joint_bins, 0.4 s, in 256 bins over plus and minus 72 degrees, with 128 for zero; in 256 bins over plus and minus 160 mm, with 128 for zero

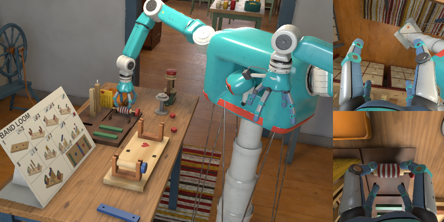R joints 50 107 -106 106 97 -32 -73, 211 -593 73, 0 -1 -100, 23 97 -1, 68, tips 0 -40 123, 41 0 123, 0 40 123, -40 0 123. L joints 96 75 -60 118 -62 103 -21, 348 270 434, 0 0 -100, 0 -100 0, 126, tips 0 73 123, 73 0 123, 0 -73 123, -73 0 123. Torso joints 547. Base. Camera 1258 755 915, -63 -63 -46, -73 68 6

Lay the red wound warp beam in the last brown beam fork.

123 120 127 122 127 134 130 138 128 128 128 128 128 128 128 128 128 128 128 128 128 128 128 128 128 128 128 255 128 128 128 128 128 128 128 128 128 128 128 128 128 128 128 128
